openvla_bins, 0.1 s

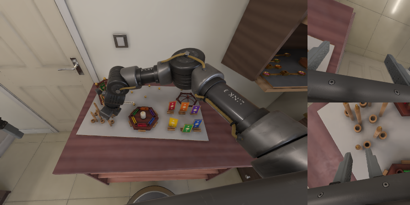R -241 67 640, -42 46 78, 37 -70 61, 27. L -538 121 418, 0 66 75, -99 11 -10, 110. Base. Camera 657, 0 -66 -75

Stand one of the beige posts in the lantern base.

126 131 132 128 128 128 63 128 128 128 128 128 128 255 128 128 128
